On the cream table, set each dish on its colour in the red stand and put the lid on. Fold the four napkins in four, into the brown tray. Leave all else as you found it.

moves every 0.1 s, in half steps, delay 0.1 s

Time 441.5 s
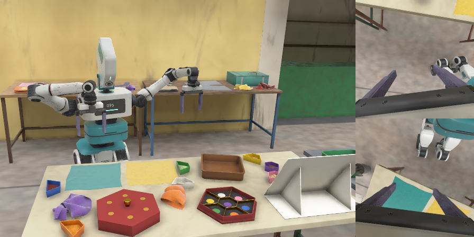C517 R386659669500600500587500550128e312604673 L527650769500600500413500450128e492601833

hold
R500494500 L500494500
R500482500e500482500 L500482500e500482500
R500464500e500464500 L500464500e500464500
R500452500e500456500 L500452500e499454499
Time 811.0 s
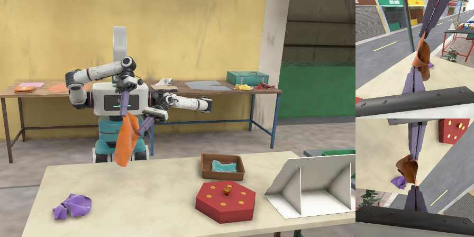C517 R441611606498581441562455436002e372581654 L458635612452541422415500552002e545624713

hold
hold
hold
L500500500500500500510
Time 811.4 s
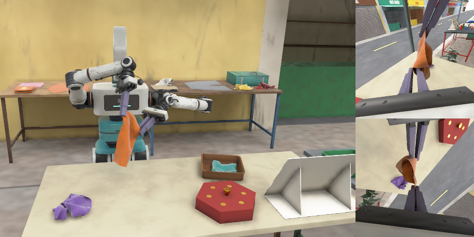C517 R441611606498581441562455436002e372581654 L458635612452541422415500552013e545624713

hold
L500500500500500500510
L501500501
L501498504500500500508
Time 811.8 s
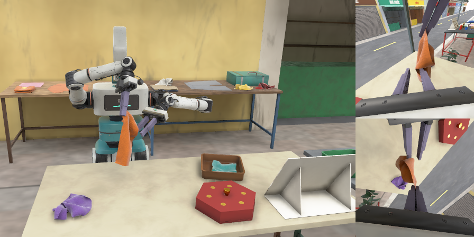C517 R441611606498581441562455436002e372581654 L458635612452541422415500552033e545624713

L505496512
L509494519499500501506
L512490527
L516490532499500501506
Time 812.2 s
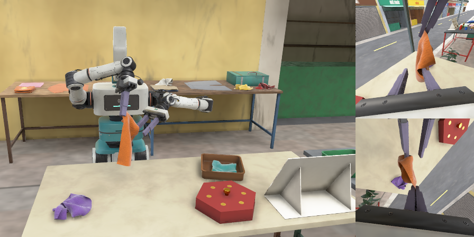C517 R441611606498581441562455436002e372581654 L459634615452540422415500552047e547623717

L517488536
L517490536499502501505
L517490533497502500500
L516490532
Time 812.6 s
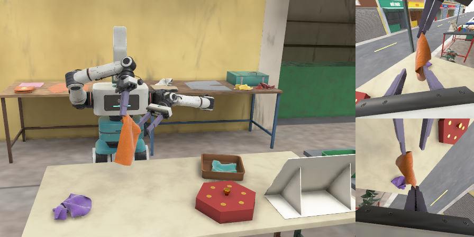C517 R441611606498581441562455436002e372581654 L463632623451539422415500553058e550623727

L510490526499500501500
L508494517
L505498509
L500500503500500500503
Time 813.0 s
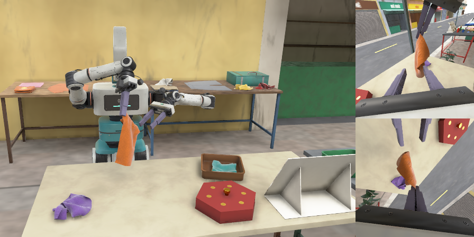C517 R441611606498581441562455436002e372581654 L465630628451538421415500553058e551623732

L500500500
hold
hold
hold
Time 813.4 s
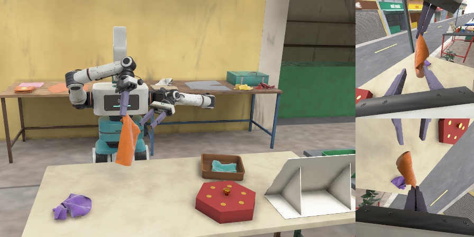C517 R441611606498581441562455436002e372581654 L465630628451538421415500553061e551623732

hold
hold
hold
hold
